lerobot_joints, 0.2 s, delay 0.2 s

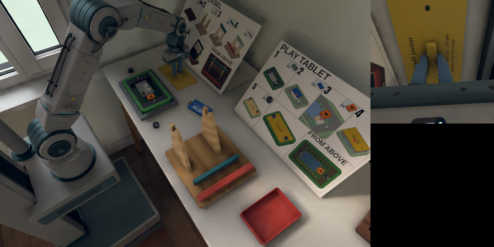R joints -4 36 12 89 -9 56 -68, 608 120 779, 0 0 -100, -100 6 0, 16. Torso joints 333. Camera 173 -568 1473, 34 49 -80, 81 -58 -2
{"j1.pos": -4.2, "j2.pos": 36.3, "j3.pos": 11.9, "j4.pos": 88.7, "j5.pos": -8.6, "j6.pos": 56.2, "j7.pos": -67.7, "grip.pos": 15, "t1.pos": 332.5}

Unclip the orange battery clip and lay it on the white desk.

{"j1.pos": -4.2, "j2.pos": 35.9, "j3.pos": 12.0, "j4.pos": 88.5, "j5.pos": -8.5, "j6.pos": 56.8, "j7.pos": -67.8, "grip.pos": 40, "t1.pos": 332.7}
